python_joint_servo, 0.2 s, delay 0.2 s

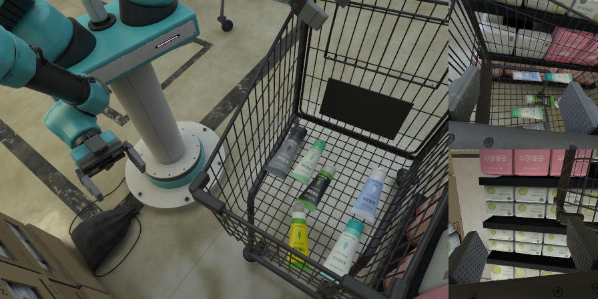R joints -1 60 145 1 -97 147, 506 -195 790, 95 11 -29, -18 96 -20, 94. L joints 5 27 137 15 -54 157, 551 353 939, 89 16 -43, 19 -98 3, 94. Camera 914 -135 1295, -52 25 -82, 58 80 -13
right.servo_j([-0.026, 1.041, 2.530, 0.018, -1.686, 2.570])
right.gripper.move(0.094)
left.servo_j([0.094, 0.466, 2.392, 0.267, -0.938, 2.733])
left.gripper.move(0.094)

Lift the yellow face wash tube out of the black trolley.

right.servo_j([-0.061, 1.044, 2.530, 0.058, -1.693, 2.498])
right.gripper.move(0.051)
left.servo_j([0.084, 0.486, 2.355, 0.229, -0.846, 2.723])
left.gripper.move(0.062)
